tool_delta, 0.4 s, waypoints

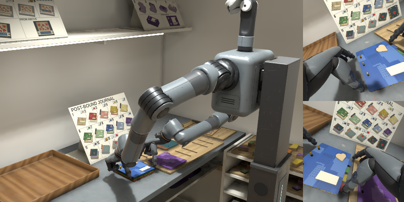R 2 769 1661, -20 96 -18, -64 1 77, 64, tips 17 -9 123, 29 101 125, 6 43 74, -13 41 67. L -121 770 1529, 18 96 20, 79 -2 -61, 64, tips 16 9 123, 28 -100 125, 6 -44 75, -13 -40 66. Base. Camera 806, 1 27 96, 100 -3 0

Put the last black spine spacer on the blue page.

R499500498500500500499t499500500i500500500m500500499r500499499 L500500498500500500501t500500500i500498500m500500500r500500500 B500500500
